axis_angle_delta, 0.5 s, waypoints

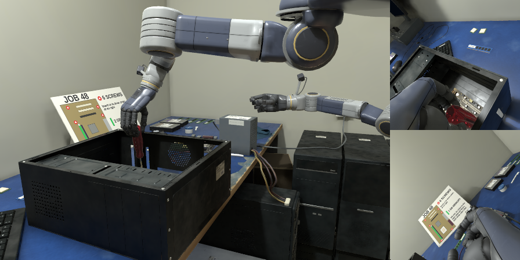R 595 -29 227, -12 99 -5, 99 12 1, 8, tips 18 31 106, 18 63 108, 7 44 74, -10 40 66, -21 39 60. L 524 468 182, 9 -10 -99, 23 -97 12, 23, tips 15 -29 124, 20 -68 125, 3 -66 125, -13 -62 121, -28 -65 109. Base. Camera -417 693 411, 88 -40 -24, -42 -91 -2

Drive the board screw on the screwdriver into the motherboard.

right position: 0.0 0.0 0.0; thumb: 0.0 -0.1 0.0; index: 0.0 0.0 0.0; middle: 0.0 0.0 0.0; ring: 0.0 0.0 0.0; little: 0.0 0.0 0.0
left position: -0.3 0.2 -0.2; rotation: 0.08 -0.10 -0.99 44.9; gripper: 0.7; thumb: 0.4 -3.7 -1.7; index: 0.0 2.7 -1.1; middle: 0.1 1.2 -0.5; ring: 0.0 0.0 0.0; little: 0.0 -0.1 0.0
base: 0.0 0.0 0.0
